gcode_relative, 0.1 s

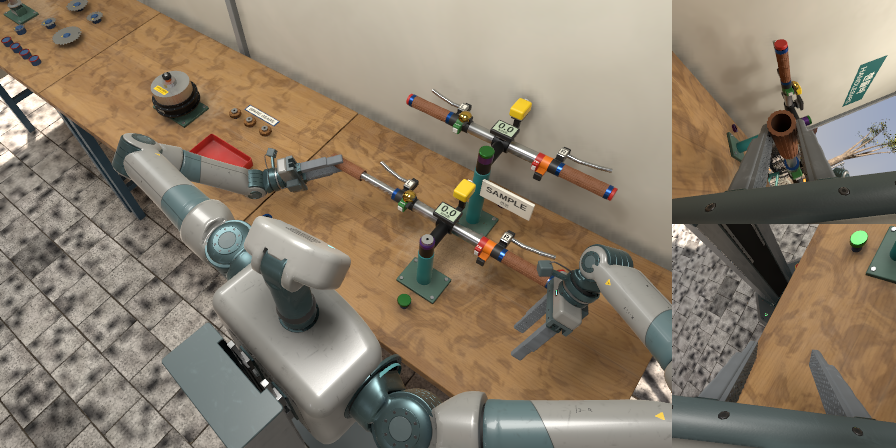R 412 -252 171, -47 19 -86, 83 43 -36, 71. L 496 404 170, 76 -62 19, -26 -3 97, 32. Base. Camera -108 -372 1279, 34 47 -82, 73 -68 -9

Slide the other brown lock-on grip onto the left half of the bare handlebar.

T2 G91 G1 X2.5 Y-15.1 Z-0.8 A0.0 B0.0 C0.0 S0.2
